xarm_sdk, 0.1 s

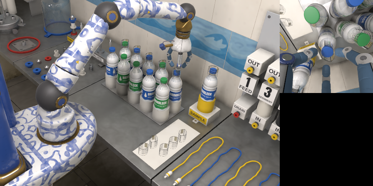R 613 -107 256, -1 1 -100, 77 64 0, 40, tips 0 -28 147, 24 14 147, -24 13 147. Base. Camera -342 -814 1027, 56 55 -62, 72 -69 4
arm.set_servo_cartesian([613.3, -106.9, 255.9, -179.9, -0.7, 129.5])
arm.set_gripper_position(239)
arm.move_thumb(0.0, -28.4, 146.7)
arm.move_index(24.2, 14.3, 147.1)
arm.move_middle(-23.9, 13.3, 146.8)
base.move(0.0, 0.0, 0.0)

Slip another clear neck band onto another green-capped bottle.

arm.set_servo_cartesian([600.1, -126.1, 276.6, -180.0, -0.6, 130.3])
arm.set_gripper_position(309)
arm.move_thumb(0.0, -33.7, 146.7)
arm.move_index(29.0, 16.7, 147.1)
arm.move_middle(-28.6, 16.4, 146.8)
base.move(0.0, -0.2, 0.0)
